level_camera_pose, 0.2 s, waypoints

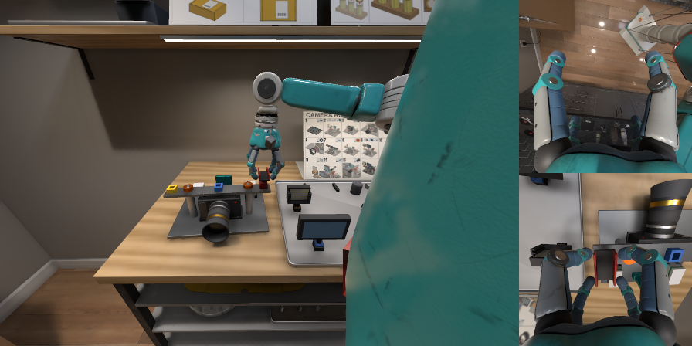R 11 231 436, -5 99 -10, -76 3 65, 52, tips 0 -33 122, 32 0 122, 0 32 122, -32 0 122. L -447 -241 -297, 0 100 0, 57 0 82, 126, tips 0 73 123, 73 0 123, 0 -73 123, -73 0 123. Base. Head -55 28. Camera 386, 0 47 88, 100 0 0
R503558359495599490424503565052t500500500i500500500m500500500r500500500 L388440176500600500557500582126t500500500i500500500m500500500r500500500 B500500500 E500500

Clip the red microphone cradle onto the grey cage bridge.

R503558359495599490424503565059t500496501i503500501m500503501r496500501
